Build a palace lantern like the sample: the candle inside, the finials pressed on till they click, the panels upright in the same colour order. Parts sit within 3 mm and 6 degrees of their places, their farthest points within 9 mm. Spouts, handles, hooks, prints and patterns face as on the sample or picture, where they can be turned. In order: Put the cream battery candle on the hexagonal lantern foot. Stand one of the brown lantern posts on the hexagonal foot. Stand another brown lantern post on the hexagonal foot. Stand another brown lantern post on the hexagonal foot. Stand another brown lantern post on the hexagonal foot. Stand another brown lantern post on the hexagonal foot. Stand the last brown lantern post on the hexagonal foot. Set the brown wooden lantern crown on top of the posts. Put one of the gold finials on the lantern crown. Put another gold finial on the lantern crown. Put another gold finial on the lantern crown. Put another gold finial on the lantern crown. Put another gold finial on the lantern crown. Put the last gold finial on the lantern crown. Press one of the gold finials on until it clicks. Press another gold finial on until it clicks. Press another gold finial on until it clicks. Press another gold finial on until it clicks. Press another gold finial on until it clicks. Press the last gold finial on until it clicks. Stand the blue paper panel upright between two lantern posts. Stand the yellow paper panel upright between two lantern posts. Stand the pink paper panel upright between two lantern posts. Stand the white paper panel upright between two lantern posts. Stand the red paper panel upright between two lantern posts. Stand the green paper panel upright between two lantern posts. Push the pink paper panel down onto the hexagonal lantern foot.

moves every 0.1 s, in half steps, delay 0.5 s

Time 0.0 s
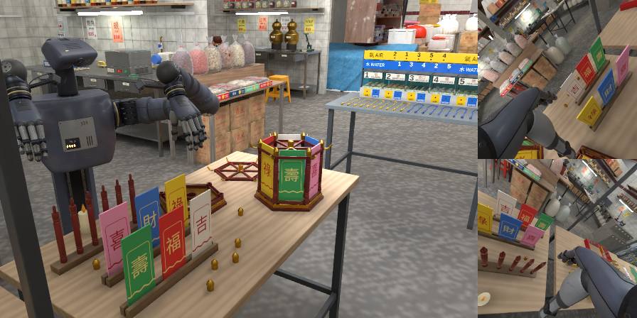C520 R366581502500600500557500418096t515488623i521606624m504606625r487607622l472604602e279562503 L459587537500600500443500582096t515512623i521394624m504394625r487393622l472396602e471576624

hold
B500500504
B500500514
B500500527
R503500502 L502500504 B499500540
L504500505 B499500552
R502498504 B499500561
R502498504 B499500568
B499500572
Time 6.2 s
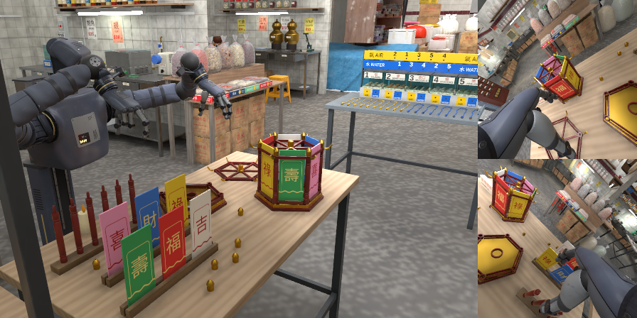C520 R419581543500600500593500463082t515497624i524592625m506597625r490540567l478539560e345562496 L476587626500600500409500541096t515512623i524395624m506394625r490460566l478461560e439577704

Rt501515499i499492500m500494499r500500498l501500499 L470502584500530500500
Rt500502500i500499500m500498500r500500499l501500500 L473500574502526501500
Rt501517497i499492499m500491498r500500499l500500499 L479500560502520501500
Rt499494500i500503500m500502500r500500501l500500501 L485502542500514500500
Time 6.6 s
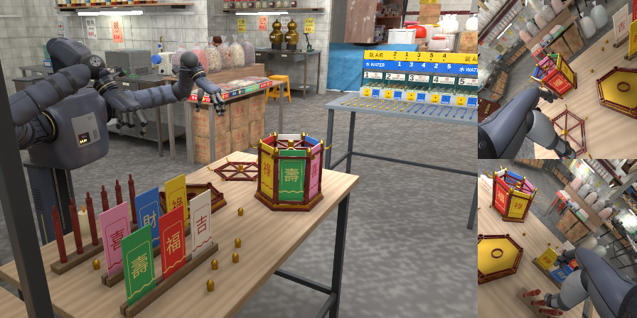C520 R419581543500600500593500463056t515510624i524581625m506582625r490540567l478539560e345562496 L470588643500600500419500559096t515512623i524395624m506394625r490460566l478461560e432581721

L490502524500508500500
L495500513499504502500
L498500508501502503500
hold
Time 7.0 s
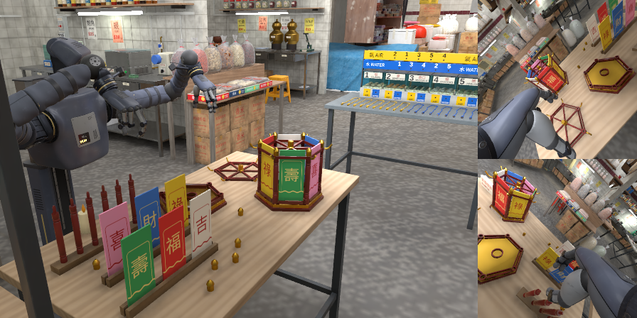C520 R419581543500600500593500463043t516519624i523577625m506578625r490540565l479539559e345562496 L463588661500600500434500575096t515512623i524395624m506394625r490460566l478461560e419584736

hold
hold
R500496500 L500496500e497490501
R500484500e500484500 L500484500e496480502
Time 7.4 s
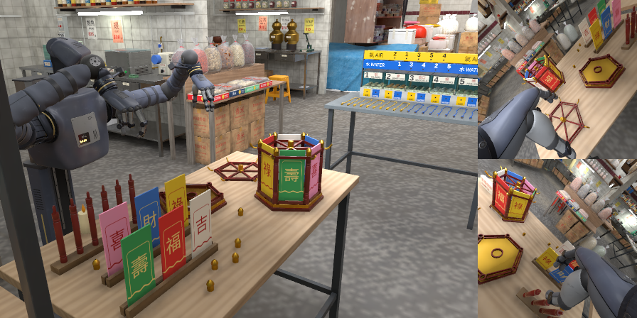C520 R419581543500600500593500463049t515515624i523579625m506579625r490540566l479539560e345562496 L461588666500600499438500579096t515512623i524395624m506394625r490460566l478461560e413585741

R500470500e500470500 L500468500e499470502
R498458499e500460500 L498458499e501462498
R498448499e502454501 L498448499e504456498
R500448500e502452501 L500448500e504454498
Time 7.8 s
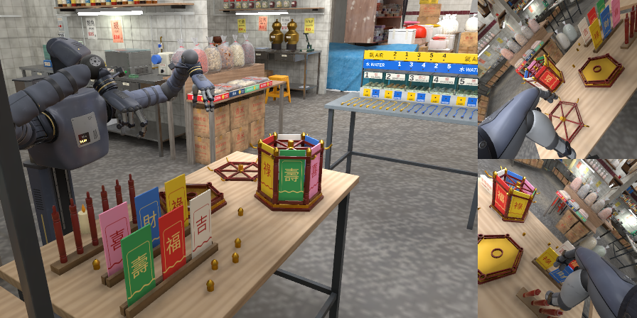C520 R419581543500600500593500463050t514514624i523579625m506579625r490540566l479539560e345562496 L461588666500600500438500579096t515512623i524395624m506394625r490460566l478461560e413585741

R500452500e502454501 L500452500e500454500
R500454500e500456500 L500456500e500456500
R500456500e500456500 L500456500e500458500
R499458502e500456500 L500458500e499458502
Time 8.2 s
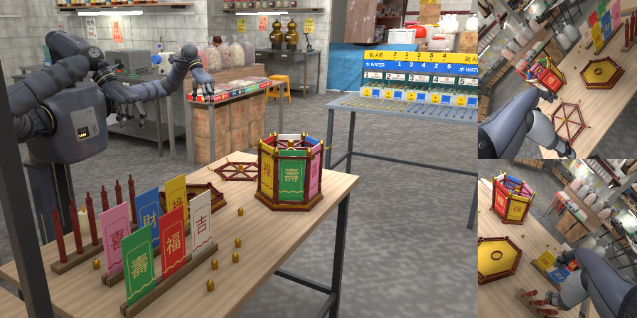C520 R419574543500600500593500463050t514514624i523579625m506579625r490540566l479539560e345556496 L461582666500600500438500579096t515512623i524395624m506394625r490460566l478461560e413579741

R500456500e500456500 L500456500e499456502
R500456500e500456500 L500456500e499456502
R500464500e498460499 L498462499e495458504
R500478500e497470498 L498476499e492466507
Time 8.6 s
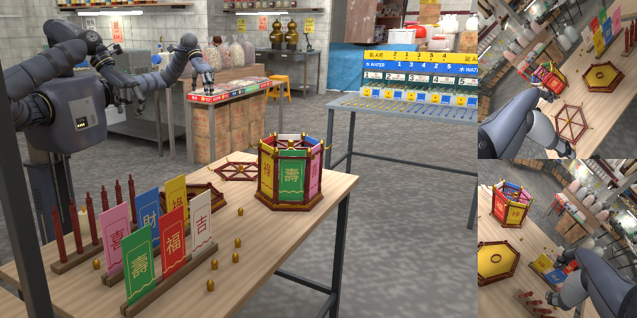C520 R419562543500600500593500463050t514514624i523579625m506579625r490540566l479539560e345545497 L461570666500600500438500579096t515512623i524395624m506394625r490460566l478461560e413569741

R498492499e497486498
hold
hold
hold
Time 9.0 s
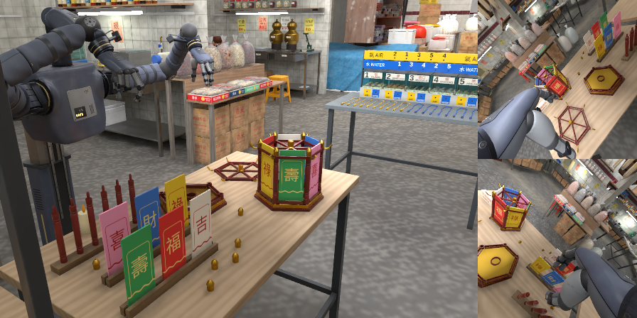C520 R419552543500600500593500463050t514514624i523579625m506579625r490540566l479539560e345536497 L461560666500600500438500579096t515512623i524395624m506394625r490460566l478461560e413559740

hold
hold
R499500502502500501500
R499504506504498500500
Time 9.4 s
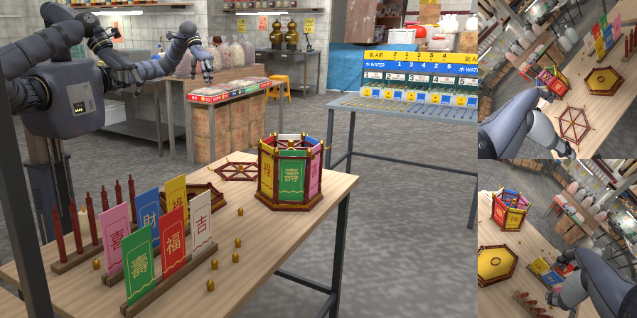C520 R419551543500600500593500463050t514514624i523579625m506579625r490540566l479539560e344532496 L461558666500600500438500579096t515512623i524395624m506394625r490460566l478461560e412554741

R499508513511498502500
R498512520516498505500e497502498 L500500500
R497516526520496505500e495502497
R494518534527496506500e493506496
R490520541532498509500e493508496
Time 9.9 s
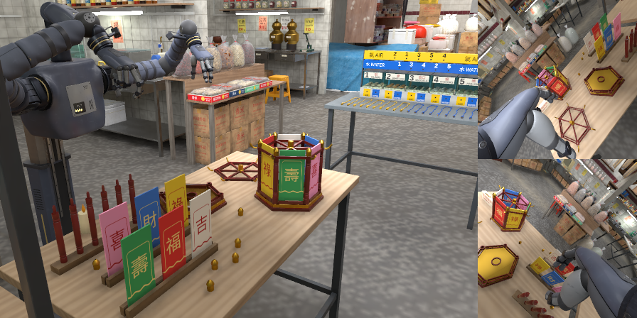C520 R419551543500600501593501463050t514514624i523579625m506579625r490540566l479539560e345532496 L461558666500600500438500579096t515512623i524395624m506394625r490460566l478461560e412554741

R489518547538498510500e491508495
R488516553544500512500e490510494
R486512556549502512500e488512493
R484504560554504515500e486514492
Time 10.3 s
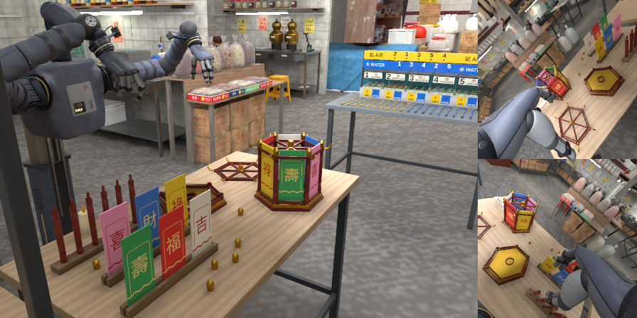C520 R418554549496599514594508466050t514514624i523579625m506579625r490540566l479539560e344533496 L461558666500600500438500579096t515512623i524395624m506394625r490460566l478461560e412554741

R485494561559508518500e486514492
R486484559566512522500e485514494
R490474557571516525500e482516492
R495460548574520527500e483518493
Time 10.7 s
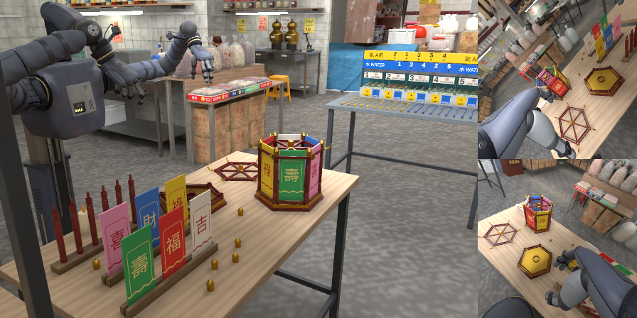C520 R415558561488590543592526471050t515514624i523579625m506580625r490540566l479539560e342534495 L461558666500600500438500579096t515512623i524395624m506394625r490460566l478461560e412554741

R502446536576522528500e477516491
R506428522577526526500e472512493
R509410505578530525500e463510492
R512400486579532523500e457506494
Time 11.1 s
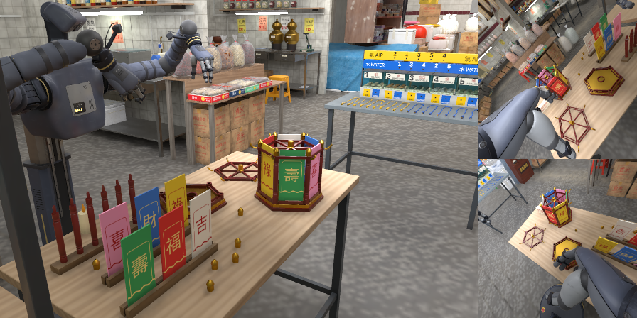C520 R412555576481558579585550483050t515514624i523579625m506580625r490540566l479539560e339537493 L461558666500600500438500579096t515512623i524395624m506394625r490460566l478461560e412554741

R518398464579534523500e459510495
R524404442579536527500e456510495
R529416422581538531500e454510496
R533432403583540532500e455514497
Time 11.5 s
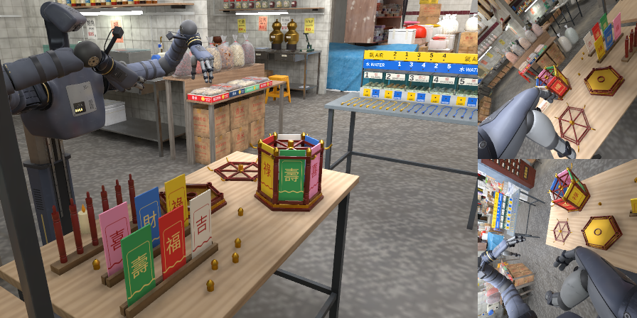C520 R412542583489510599572569501050t515514624i523579625m506580625r490540567l479539560e334540491 L461558666500600500438500579096t515512623i524395624m506394625r490460566l478461560e412554741

R532454389581542536500e454514499
R529478378581542540500e452514500
R523504372582542543500
R516532373581540544500
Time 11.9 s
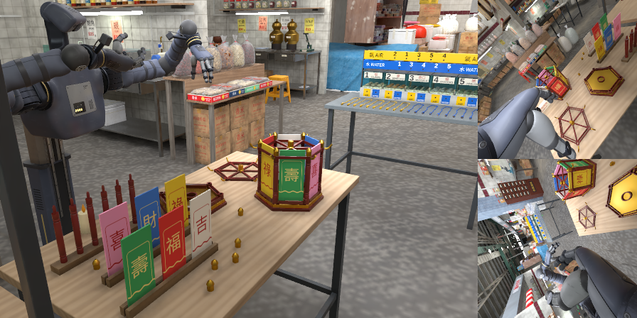C520 R418518576518453586562574528050t515514624i523579625m506580625r490540566l479539560e325542490 L461558666500600500438500579096t515512623i524395624m506394625r490460566l478461560e412554741

R506556378577540547500e457522503
R495578389575538550500
R485600406574534552500
R476612426574530552500
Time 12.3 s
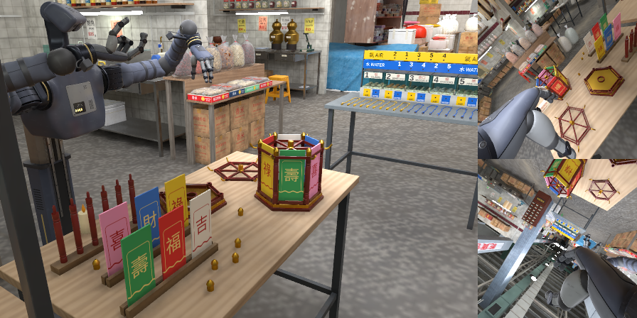C520 R427506546560425526554563556050t515514624i523579625m506580625r490540566l479539560e315545490 L461558666500600500438500579096t515512623i524395624m506394625r490460566l478461560e412554741

R468622447575528555500
R463624469574524557500
R455622490572522556500
R446616506567520555500
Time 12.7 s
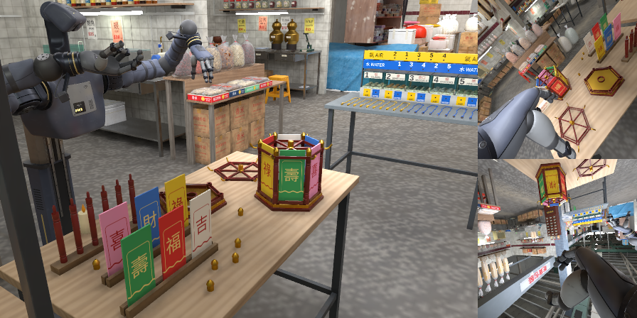C520 R429522518583455467553545572050t515514624i523579625m506580625r490540566l479539560e305549490 L461558666500600500438500579096t515512623i524395624m506394625r490460566l478461560e412554741

R439604518561516554500
R435590529558514552500
R432578537553512549500
R432564541547510546500
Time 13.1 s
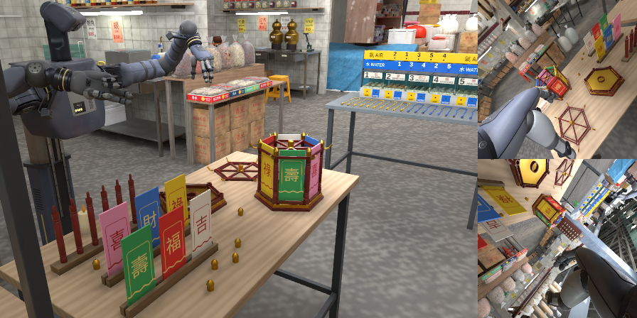C520 R421551507580517442554524581050t515514624i523579625m506580625r490540566l479539560e299553491 L461558666500600500438500579096t515512623i524395624m506394625r490460566l478461560e412554741

R433550544544508544500
R436538542539506541500
R440528539534504536500
R447520536529504533500
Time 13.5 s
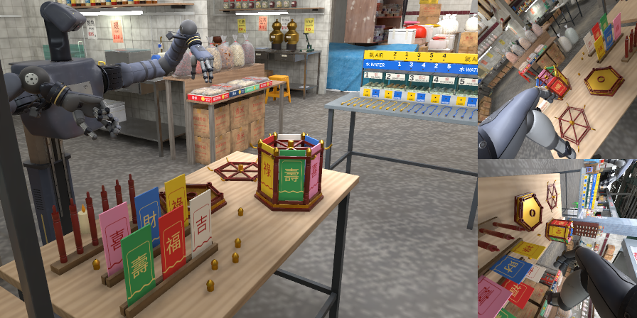C520 R406575512555569454557509582050t515514624i523579625m506580625r490540566l479539560e295556492 L461558666500600500438500579096t515512623i524395624m506394625r490460566l478461560e412554741

R453514533525502528500
R461508528521500524500
R466504522517500519500e496508502
R475502515513500514500e499508502
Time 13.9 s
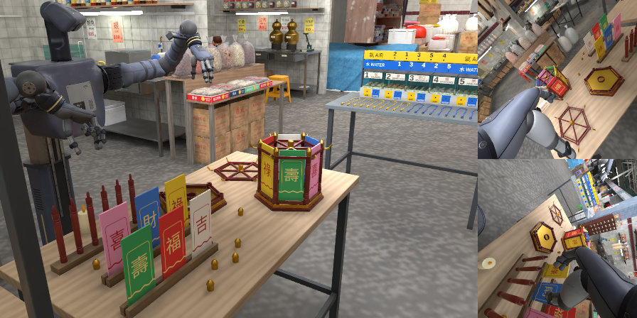C520 R392586521530592474560503580050t515514624i523579625m506580625r490540566l479539560e292557494 L461558666500600500438500579096t515512623i524395624m506394625r490460566l478461560e412554741

R484502512510500510500e499504502
R492500507e500500500
R496500502501500503500e502500501
hold
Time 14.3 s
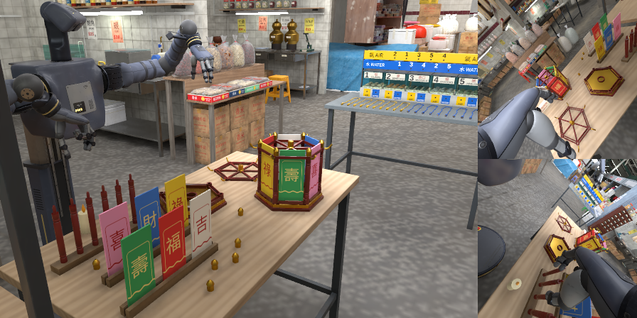C520 R381589529509599493560501580050t515514624i523579625m506580625r490540566l479539560e290558494 L461558666500600500438500579096t515512623i524395624m506394625r490460566l478461560e412554741

hold
R501502498i500501500 Lt500499500i500501500m500501500
R501516498t500495500i500505500m500505500 Lt500491501i500512501m500509500
R500536500 Lt500488501i500515501m500512500
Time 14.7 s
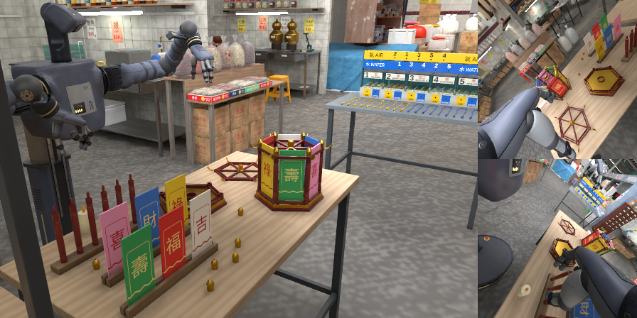C520 R376590532500600500560500580050t515514624i523579625m506580625r490540566l479539560e289559495 L461558666500600500438500579096t515512623i524395624m506394625r490460566l478461560e413554741

R500560500 Lt500486501i500514500m500512500
R500580500 Lt500488500i500512500m500512500
R498594499 Lt500488500i500512500m500512500
R500598500 Lt500487500i500513500m500512500
R500592500 Lt500487500i500505500m500512500
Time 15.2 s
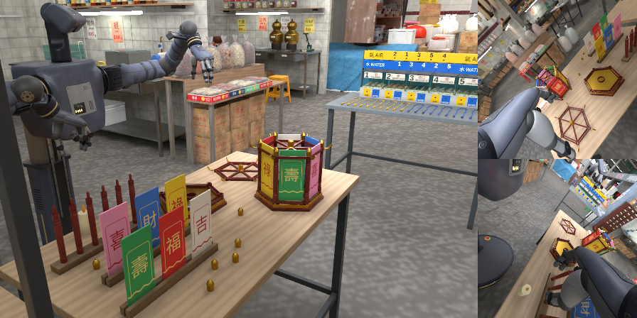C520 R376591532500600500561500580052t515513624i523580625m506580625r490540566l479539560e289559495 L461558666500600500438500579096t515510623i524398625m506396625r490460566l478461560e413555741

R500582500 Lt500496500i500505500m500505500
R501564498 Lt500498500m500505500
R500544500 Lt500502500i499500500m501500500
R500524500 Lt501486498i499506499m500507498r500500499l501500499
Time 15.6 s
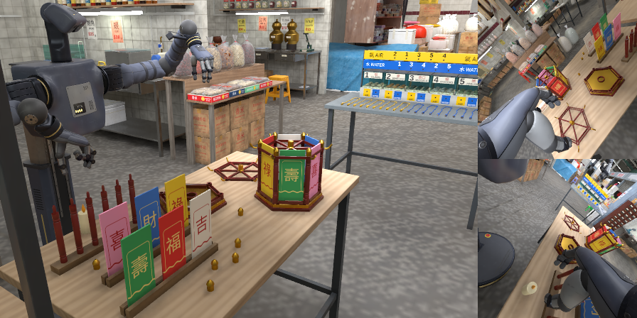C520 R376605532500600500560500580059t514510624i523584625m506584625r490540566l479539560e287560495 L461558666500600500438500579068t515495624i524414625m506410625r490460566l478461560e413555741

R500512500 Lt500498500i500501500m500502500r501500500l501500500
Lt501484497i500509499m500508498r500500499l501500499
R500502500 Lt499504501i501498501m500499501r500500501l500500501
Ll500500501
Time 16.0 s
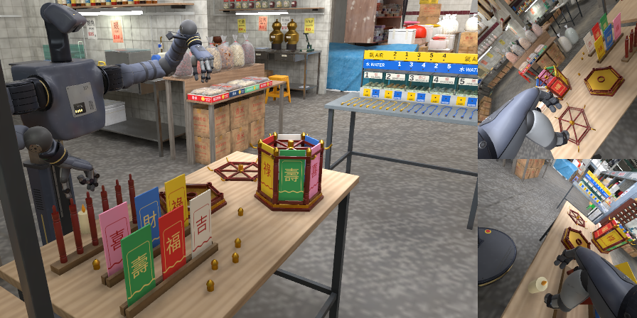C520 R377626532500600500560500580059t514510624i523584625m506584625r490540566l479539560e289560494 L461558666500600500438500579046t515484624i524424625m506422625r490460566l478461560e413555741

Ll500500501
R500502500t501506500i500496500m500496500 Li500498500
R500516500t501507500i500495500m500495500 Ll500500499
R501536498
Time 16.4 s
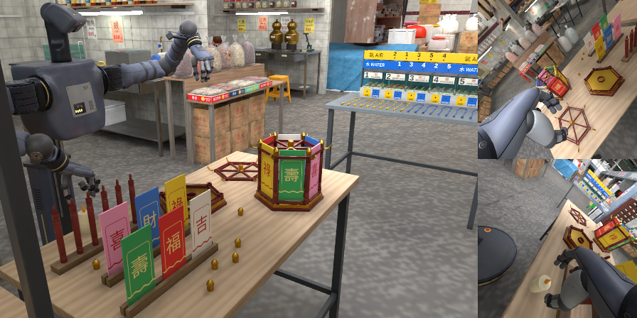C520 R377630532500600500560500580059t514510624i523584625m506584625r490540566l479539560e290560494 L461558666500600500438500579035t516477624i523428625m506427625r490460565l479461559e413555741

R503552499t500501500i501500500m500500501
R503560499t501514498i500493499m500494499r500500498l500500498
R500556500t500501500i500498500m500497500r500500499l500500499
R500542500t501514498i499492499m500492498r500500499
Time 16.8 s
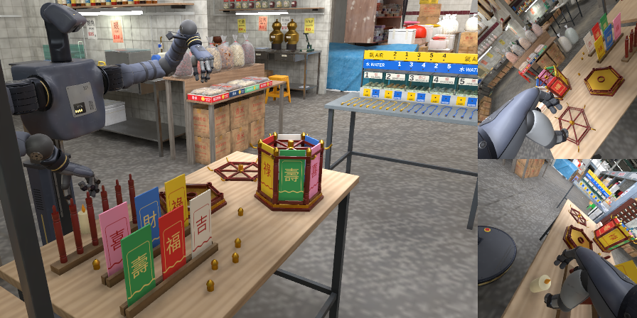C520 R377630532500600500560500580058t515510624i523583625m506584625r490540566l479539560e290560494 L461558666500600500438500579040t515480625i524426626m506426625r490460566l479461560e413555741

R499526502t499494501i500502500m500501500r500500501
R500514500m500502501
Rl501500501
hold
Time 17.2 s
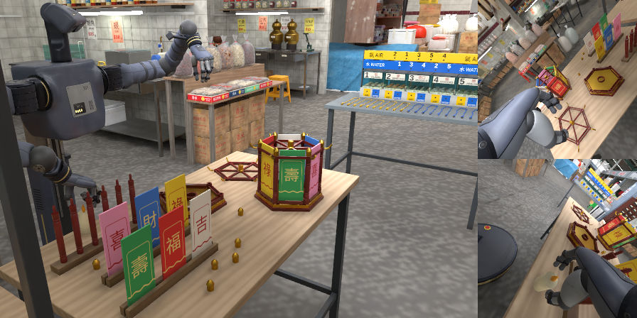C520 R377639532500600500560500580049t515516624i524580625m506580625r490540566l479539560e295561492 L461558666500600500438500579040t515481625i524425626m506426625r490460566l478461559e413555741

R500500500
hold
hold
R501500503
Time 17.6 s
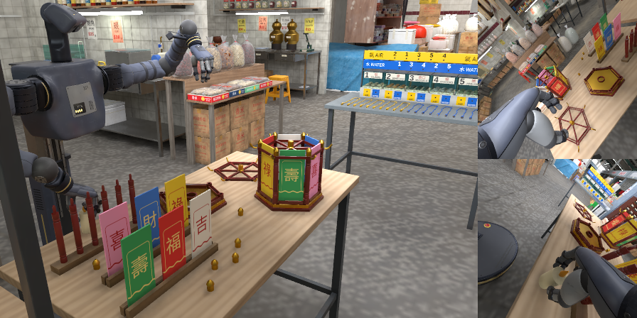C520 R377647532500600500560500580041t515520624i523576625m506576625r490540566l478539559e298562492 L461558666500600500438500579040t515481625i524425626m506426625r490460566l478461559e413555741

R504500505
hold
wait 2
Rt500505500i500496500m500495500
hold
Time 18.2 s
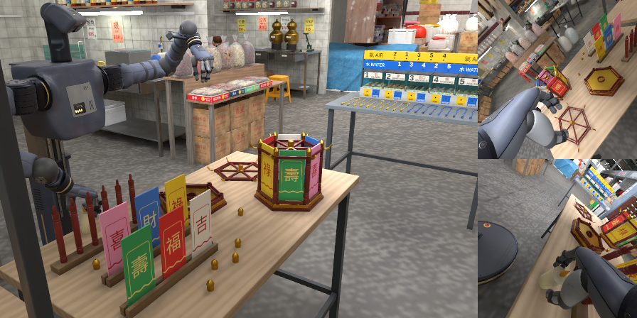C520 R377647532500600500561500580046t515517624i524577625m506578625r490540566l479539560e298562491 L461558666500600500438500579040t515481625i524425626m506426625r490460566l478461559e413555741

Rt500505500i500496500m500495500
Rt500504500i500496500m500495500
Rt500504500i500496500m500495500
Rm500495500
Rt500499500i500496501m500494500
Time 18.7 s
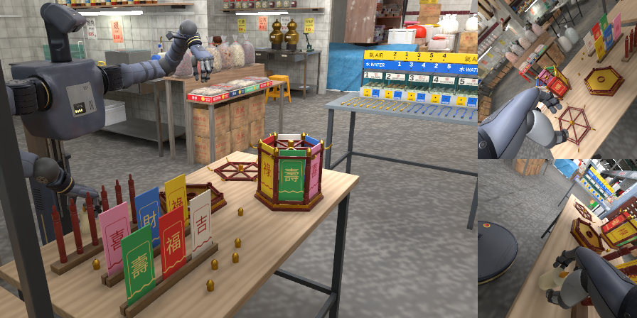C520 R378647532500600500560500580044t515518624i524577625m506577626r490540566l479539560e299562491 L461558666500600500438500579040t515481625i524425626m506426625r490460566l478461559e413555741

Rt500502499i500501500m500498499
Rt501509498i500498499m500497498r500500498l500500498
Rt501515497i499497499m500496498r500500497l500500497
R500490500t500508499i500498500m500497499
